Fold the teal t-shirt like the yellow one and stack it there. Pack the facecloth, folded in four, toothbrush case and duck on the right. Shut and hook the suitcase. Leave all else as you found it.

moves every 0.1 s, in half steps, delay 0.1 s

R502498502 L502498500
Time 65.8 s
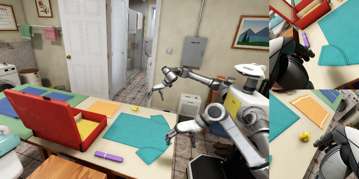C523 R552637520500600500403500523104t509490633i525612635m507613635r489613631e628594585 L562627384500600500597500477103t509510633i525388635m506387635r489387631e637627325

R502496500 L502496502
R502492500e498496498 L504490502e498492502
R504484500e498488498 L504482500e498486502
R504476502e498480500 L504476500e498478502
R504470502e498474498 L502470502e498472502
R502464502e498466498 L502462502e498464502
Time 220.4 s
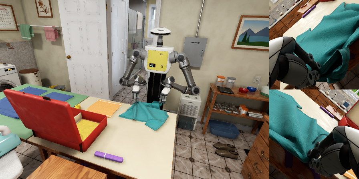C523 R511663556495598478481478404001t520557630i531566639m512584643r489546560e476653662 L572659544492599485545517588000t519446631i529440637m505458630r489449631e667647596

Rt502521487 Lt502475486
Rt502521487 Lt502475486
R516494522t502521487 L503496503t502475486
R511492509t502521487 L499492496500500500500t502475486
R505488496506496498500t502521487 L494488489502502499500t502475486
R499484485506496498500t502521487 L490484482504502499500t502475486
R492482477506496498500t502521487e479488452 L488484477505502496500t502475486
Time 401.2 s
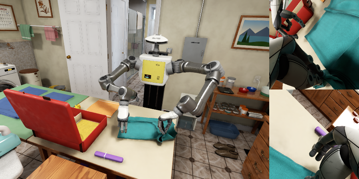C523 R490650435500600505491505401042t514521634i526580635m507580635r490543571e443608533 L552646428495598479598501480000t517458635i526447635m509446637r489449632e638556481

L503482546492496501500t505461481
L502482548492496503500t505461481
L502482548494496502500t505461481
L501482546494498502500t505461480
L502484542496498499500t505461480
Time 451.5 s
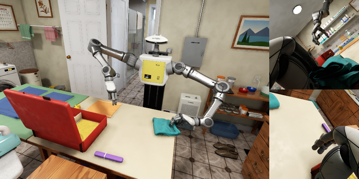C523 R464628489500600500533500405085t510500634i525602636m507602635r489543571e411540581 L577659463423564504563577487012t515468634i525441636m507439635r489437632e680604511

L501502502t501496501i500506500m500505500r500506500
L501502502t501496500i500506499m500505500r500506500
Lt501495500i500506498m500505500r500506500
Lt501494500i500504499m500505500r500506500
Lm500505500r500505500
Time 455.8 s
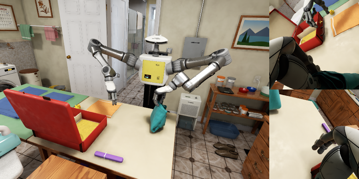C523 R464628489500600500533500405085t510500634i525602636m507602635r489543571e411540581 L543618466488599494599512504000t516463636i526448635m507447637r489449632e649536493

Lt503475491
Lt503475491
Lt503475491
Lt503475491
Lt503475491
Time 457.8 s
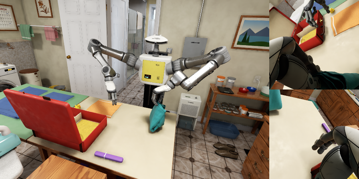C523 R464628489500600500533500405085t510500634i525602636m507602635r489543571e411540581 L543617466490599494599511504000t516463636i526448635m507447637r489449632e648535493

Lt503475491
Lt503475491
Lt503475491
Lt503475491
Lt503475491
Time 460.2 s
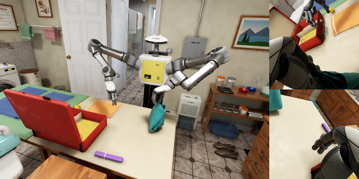C523 R464628489500600500533500405085t510500634i525602636m507602635r489543571e411540581 L543617466490599494599511504000t516463636i526448635m507447637r489449632e647533493

Lt503475491e477466508
Lt503475491e477468508
R501498502 Lt503475491e477470506
Lt503475491e477474506
Lt503475491e479476505
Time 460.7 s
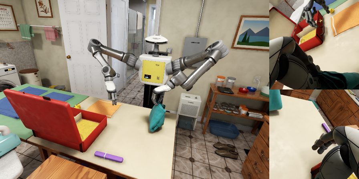C523 R464628489500600500533500405085t510500634i525602636m507602635r489543571e411540581 L542617466490599494599511504000t516463636i526448635m507447637r489449632e642525496

Lt503475491e479478507
Lt503475491e479478507
Lt503475491e479478507
Lt503475491e477478506
Lt503475491e477480506
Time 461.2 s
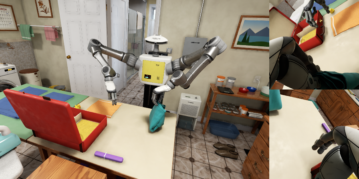C523 R464628489500600500533500405085t510500634i525602636m507602635r489543571e411540581 L543617466489599494599511504000t516463636i526448635m507447637r489449632e637519498

Lt503475491e475480507
L500496500500496500500t503475491
L498492501500492500500t503475491
L498488501500488500500t503475491
L496486501501484502500t503475491
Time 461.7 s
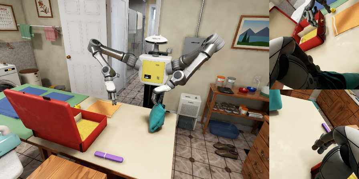C523 R463628489500600500533500405085t510500634i525602636m507602635r489543571e411540581 L542616466490599494599511508000t516463636i526448635m507447637r489449632e636517499

L496484499501482502500t503475491
L496484499501480502500t503475491
L494482500501480502500t503475491e526528491
L494482500501478504500t503475491
L494482500501476504500t503475491
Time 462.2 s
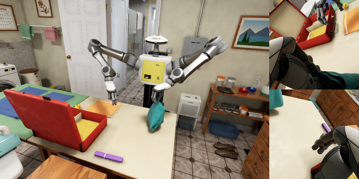C523 R463628489500600500533500405085t510500634i525602636m507602635r489543571e411540581 L540613465489599494596512524000t516463636i526448635m507447637r489449632e644523498

L494482500501474504500t503475491
L494482500501474504500t503475491
L494484500501472504500t503475491
L494486502501472504500t503475491
L495488504501472502500t503475491
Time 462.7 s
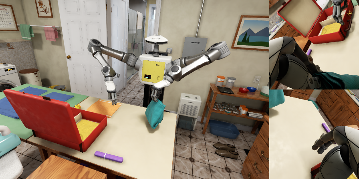C523 R464628489500600500533500405085t510500634i525602636m507602635r489543571e411540581 L538609465488599492586514548000t516463636i526448635m507447637r489449632e648529496

L496490506501472502500t503475491
L496492506499470503500t503476491
L496492506498470501500t503476491
L498492505498472501500t503476491
L496492506498472501500t503476491
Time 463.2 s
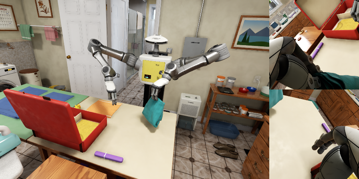C523 R464628489500600500533500405085t510500634i525602636m507602635r489543571e411540581 L537607465489599490572515567000t516463635i526448635m507448636r489449632e645531494

L497494503498472501500t503476491
L497494503498474501500t503476491
L497494503498474501500t503476491
L498496505498476501500t503476491
L498496505498478501500t503476491e466486495
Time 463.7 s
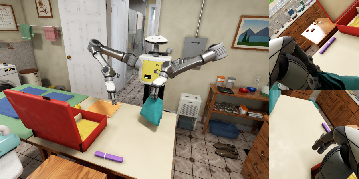C523 R464628489500600500533500405085t510500634i525602636m507602635r489543571e411540581 L536606465491599486553517583000t516463635i526448635m507448636r489449632e639529492

L499496503500480500500t503476491
L499496503500480500500t503476491
L501498504498482501500t503476491
L501498504497484499500t503476491
L501498502499488498500t503476491
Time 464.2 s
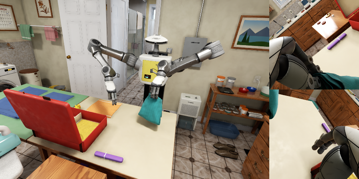C523 R463628489500600500533500405085t510500634i525602636m507602635r489543571e411540581 L536606466493598484538518591000t516462635i526448635m507448636r489449632e633527491

L501498502500494500500t503476491
Lt503476491
Lt503476491
Lt503476491
Lt503476491
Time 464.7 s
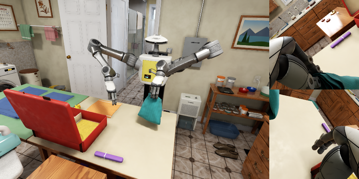C523 R464628489500600500533500405085t510500634i525602636m507602635r489543571e411540581 L536606466493598483535518592000t516462635i526448635m507448636r489449632e632526491

Lt503476491
L503498501t503476491
Lt503476491
Lt503476491
Lt503476491
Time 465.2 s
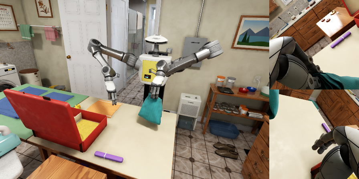C523 R463628489500600500533500405085t510500634i525602636m507602635r489543571e411540581 L536606466493598483536518592000t516462635i526448635m507448636r489449632e632526491

Lt503476491
Lt503476491
Lt503476491
Lt503476491
Lt503476491 B500495500
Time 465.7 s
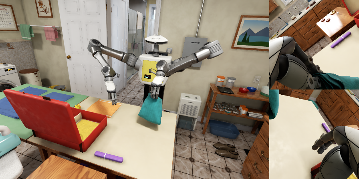C523 R463628489500600500533500405085t510500634i525602636m507602635r489543571e411540581 L536606466493598483536518592000t516462635i526448635m507448636r489449632e632526491

Lt503476491 B500487500
Lt503476491 B501476500
Lt503476491 B501466500
L493498504t503476491 B501457500
Lt503476491 B501449500
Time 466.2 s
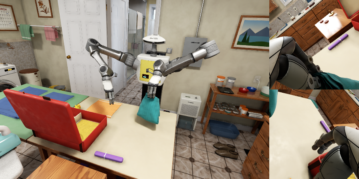C523 R454628492500600500533500405085t510500634i525602636m507602635r489543571e399540585 L526606468493598484536518592000t516462635i526448635m507448636r489449632e619526495

Lt503476491 B501442501
Lt503476491 B501437501
Lt503476491 B502432500
Lt503476491 B502429500
Lt503476491 B502427500
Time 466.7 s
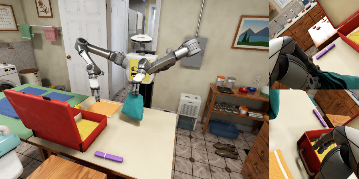C523 R420628503500600500533500406085t510500634i525602636m507602635r489543571e368540594 L493606479493598483535518592000t516462635i526448635m507448636r489449632e588526504

Lt503476491 B501427500
Lt503476491 B501429500
Lt503476491 B501432501
Lt503476491 B502436500
Lt503476491 B502443500
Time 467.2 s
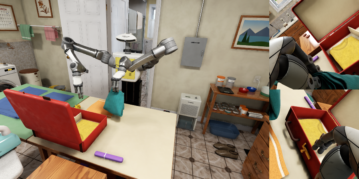C523 R389628512500600500533500406085t510500634i525602636m507602635r489543571e334540604 L461605489494598483535518592000t516462635i526448635m507448636r489449632e554526515

Lt503476491 B501450500
Lt503476491 B501458500
Lt503476491 B501466500
Lt503476491 B500476500
Lt503476491 B500486500
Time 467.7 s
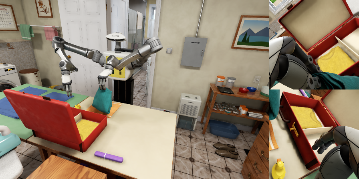C523 R366628519500600500533500406085t510500634i525602636m507602635r489543571e314540610 L439606496494598483535518592000t516462635i526448635m507448636r489449632e535526521

Lt503476491
Lt503476491
Lt503476491
Lt503476491
Lt503476491
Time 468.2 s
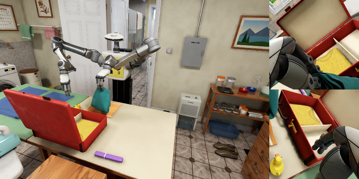C523 R366628519500600500533500406085t510500634i525602636m507602635r489543571e313540611 L439606496493598484535518592000t516462635i526448635m507448636r489449632e534526521

Lt503476491
Lt503476491
Lt503476491
Lt503476491
Lt503476491
